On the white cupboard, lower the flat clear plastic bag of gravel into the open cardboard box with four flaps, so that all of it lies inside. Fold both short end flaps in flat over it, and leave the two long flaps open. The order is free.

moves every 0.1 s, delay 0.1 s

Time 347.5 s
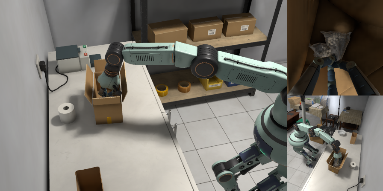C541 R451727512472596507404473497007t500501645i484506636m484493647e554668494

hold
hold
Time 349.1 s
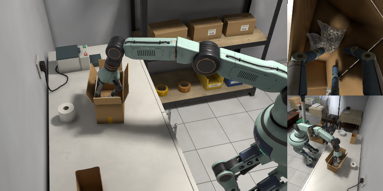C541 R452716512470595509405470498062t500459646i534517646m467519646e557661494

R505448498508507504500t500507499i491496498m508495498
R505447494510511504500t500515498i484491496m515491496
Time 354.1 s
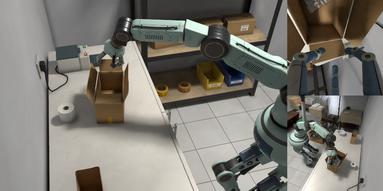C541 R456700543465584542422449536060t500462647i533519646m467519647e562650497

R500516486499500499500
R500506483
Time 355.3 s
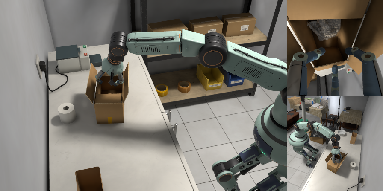C541 R456711521474591531417462542060t500462647i533519646m467519647e558656491

hold
hold
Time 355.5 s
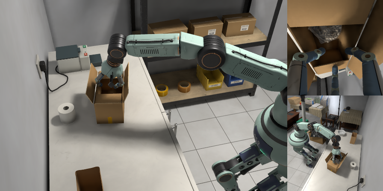C541 R456712521475592531417463542061t500462647i533519646m465521646e558656491

Rm502498500
R500501500t500494500i506503500m497501500
R500486498500500501500t500482500i516509500m485508500
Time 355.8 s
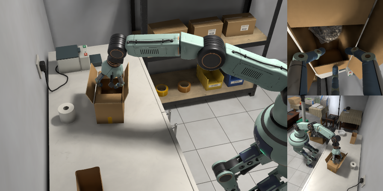C541 R457712521475592531417463542061t500462647i533519646m466521646e558656491

R500467496502500503500t500481500i517510500m480510500
R504450494503500504500m486508500
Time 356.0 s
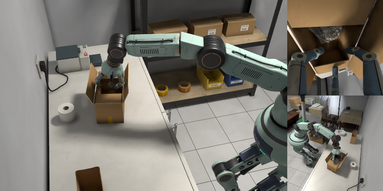C541 R456710520475592531417463542072t500456647i538522647m462522647e558655490

R510445493505500503500m495503500
R520446492506500501500
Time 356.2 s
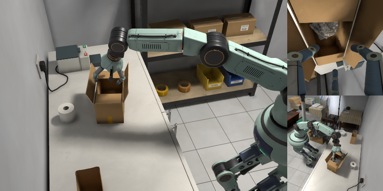C541 R458696519471590534419459541099t500443647i549528647m449530647e562647488

R530451492507501499500
R538454493509501498500
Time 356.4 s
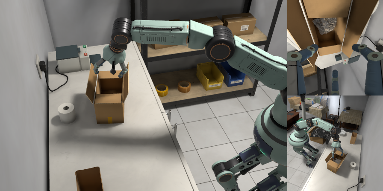C541 R463685517471588538419456539100t500442647i550529647m449530647e569637485

R542459494509501498500
R543461494509501499500
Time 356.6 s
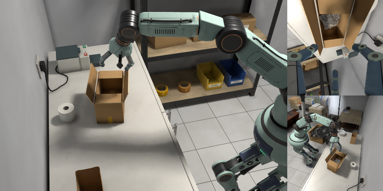C541 R471675516472585544419454536100t500442647i550529646m449529647e577627482

R541464494510501500500
R531473495509501500500
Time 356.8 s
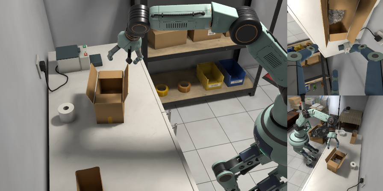C541 R478669515472583549419453534100t500442647i550529646m449529647e582622481

R520483497508500501500
R509492498505500500500
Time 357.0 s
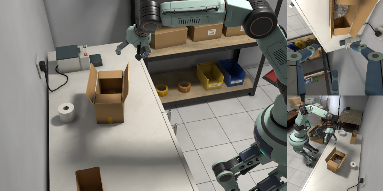C541 R486662515472579554419450531100t500442647i550529646m449529647e590616479

hold
hold
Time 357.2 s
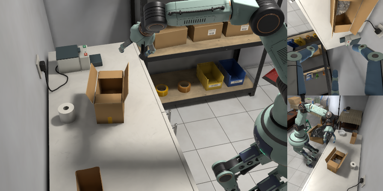C541 R488660514471576558420448529100t500442647i550529646m449529647e593614478

hold
hold
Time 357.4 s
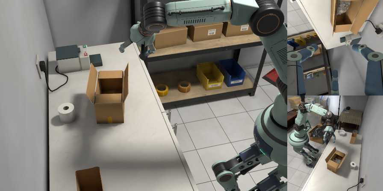C541 R488660514472576558420448529100t500442647i550529646m449529647e593614478

hold
hold
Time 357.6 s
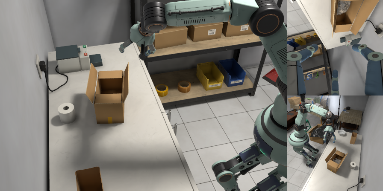C541 R488660514472576558420448529100t500442647i550529646m449529647e593614479

hold
hold
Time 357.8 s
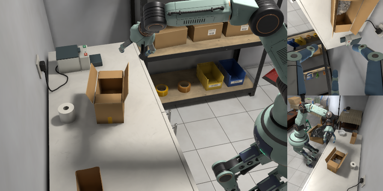C541 R488660514472577558419448529100t500442647i550529646m449529647e592614478

hold
hold
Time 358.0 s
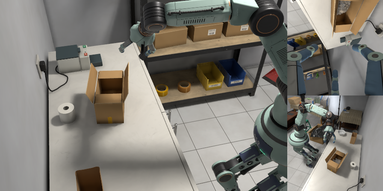C541 R488660514472577558419448529100t500442647i550529646m449529647e592614479

hold
hold
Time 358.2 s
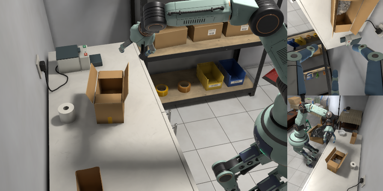C541 R488660514472577558419448529100t500442647i550529646m449529647e592614479

done
